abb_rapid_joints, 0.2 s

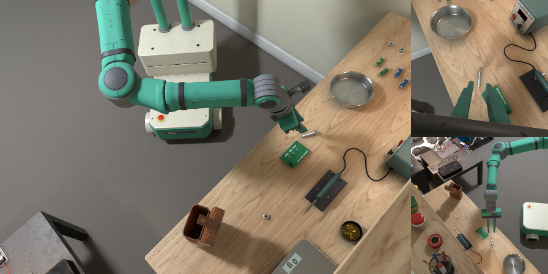R joints -1 75 -92 90 -99 61 -10, 483 556 99, -10 45 -89, 98 18 -2, 28. Camera 993 373 1064, -44 -12 -89, -2 99 -13
MoveAbsJ [-1.1,75.0,-92.0,89.7,-99.4,61.3,-10.1], vmax, fine, tool0;
g_MoveTo 28.0;

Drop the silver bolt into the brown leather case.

MoveAbsJ [-2.7,73.0,-92.9,87.4,-100.7,58.9,-11.9], vmax, fine, tool0;
